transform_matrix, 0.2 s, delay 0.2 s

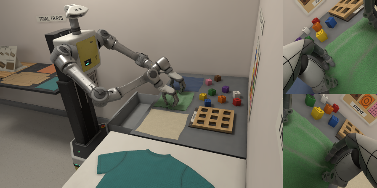R 750 -54 809, 1 0 -100, 99 10 1, 30, tips 15 28 134, 25 72 135, 6 75 135, -11 74 132. L 744 126 807, 2 -1 -100, -99 11 -2, 29, tips 15 -28 134, 26 -73 136, 7 -74 135, -11 -74 132. Base. Camera 1136 -1184 1528, -41 78 -47, 91 41 -11
right matrix: -0.100 0.995 0.015 0.750 0.995 0.100 0.003 -0.054 0.001 0.015 -1.000 0.809; gripper: 0.030; thumb: 0.015 0.028 0.134; index: 0.025 0.072 0.135; middle: 0.006 0.075 0.135; ring: -0.011 0.074 0.132
left matrix: -0.107 -0.994 0.022 0.744 -0.994 0.107 -0.006 0.126 0.004 -0.023 -1.000 0.807; gripper: 0.029; thumb: 0.015 -0.028 0.134; index: 0.026 -0.073 0.136; middle: 0.007 -0.074 0.135; ring: -0.011 -0.074 0.132
base: 0.000 0.000 0.000

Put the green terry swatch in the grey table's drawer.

right matrix: -0.100 0.995 0.014 0.750 0.995 0.100 0.003 -0.054 0.001 0.015 -1.000 0.811; gripper: 0.035; thumb: 0.014 0.025 0.134; index: 0.025 0.076 0.135; middle: 0.006 0.077 0.136; ring: -0.011 0.077 0.131
left matrix: -0.107 -0.994 0.022 0.745 -0.994 0.107 -0.007 0.126 0.005 -0.023 -1.000 0.809; gripper: 0.035; thumb: 0.015 -0.025 0.134; index: 0.026 -0.076 0.136; middle: 0.007 -0.075 0.135; ring: -0.011 -0.077 0.131
